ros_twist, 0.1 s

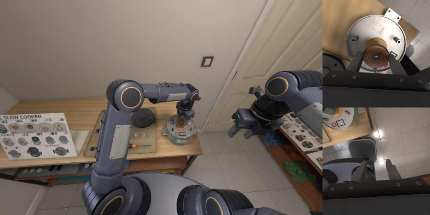R 282 -264 1222, 0 0 -100, 0 -100 0, 48. L 468 -82 1036, 0 0 -100, -82 -57 0, 63. Base. Camera 51 7 1592, 67 8 -74, 11 -99 0

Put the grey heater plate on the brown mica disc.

right_twist: {linear: {x: 0.000, y: 0.000, z: 0.000}, angular: {x: 0.00, y: 0.00, z: 0.00}}
right_gripper: {position: 0.048}
left_twist: {linear: {x: -0.001, y: 0.000, z: -0.045}, angular: {x: 0.00, y: 0.00, z: 0.00}}
left_gripper: {position: 0.051}
cmd_vel: {linear: {x: 0.000, y: 0.000}, angular: {z: 0.00}}
